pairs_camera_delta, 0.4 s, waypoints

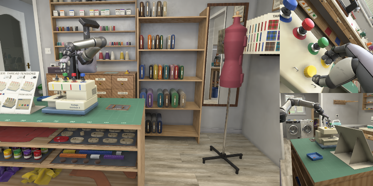R -516 -146 1290, 0 98 20, -15 20 -97, 37, tips 13 15 104, 20 65 105, 5 64 105, -8 34 55. Base. Camera 388, 0 -98 -21

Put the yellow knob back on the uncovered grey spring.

position x=+0 y=+40 z=+9 grip=+1 thumb thumb_x=+0 thumb_y=+0 thumb_z=+0 index index_x=+0 index_y=+0 index_z=+0 middle middle_x=+0 middle_y=+0 middle_z=+0 ring ring_x=+0 ring_y=+0 ring_z=+0 | base forward=+0 left=+0 turn_left=+0.0
